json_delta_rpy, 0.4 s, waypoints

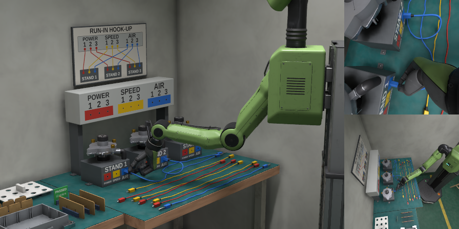R 672 -230 47, 79 29 -55, -33 -55 -77, 0, tips 14 39 123, 16 54 126, 6 44 70, -10 41 62. Base. Camera 44 1784 733, 22 -95 -21, -98 -22 -1

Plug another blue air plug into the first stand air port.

{"arm": {"position": {"x": 0.2, "y": 1.6, "z": -1.3}, "rotation": {"roll": 0.3, "pitch": -1.1, "yaw": 0.0}, "thumb": {"thumb_x": 2.4, "thumb_y": 4.6, "thumb_z": -1.1}, "index": {"index_x": 1.9, "index_y": -9.0, "index_z": -3.1}, "middle": {"middle_x": 0.0, "middle_y": 0.0, "middle_z": 0.1}, "ring": {"ring_x": 0.0, "ring_y": 0.0, "ring_z": -0.6}}, "base": {"forward": 0.1, "left": 0.0, "turn_left": 0.0}}
